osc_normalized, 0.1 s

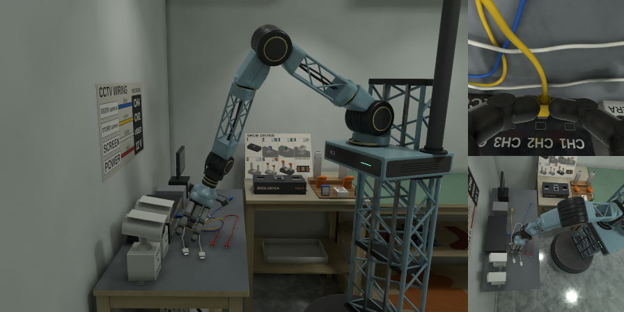R 744 -149 51, 43 -9 -90, 26 96 3, 8, tips 0 -18 158, 30 94 177, 0 13 160, -30 94 176. Camera 1002 1164 611, -31 -93 -21, -95 32 1

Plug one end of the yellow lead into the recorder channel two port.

[0.027, -0.011, 0.002, 0.000, 0.000, 0.000, 1.00, 0.000, 0.000, 0.000, 0.000, 0.000, 0.000, 0.000, 0.000, 0.000, 0.000, 0.000, 0.000]
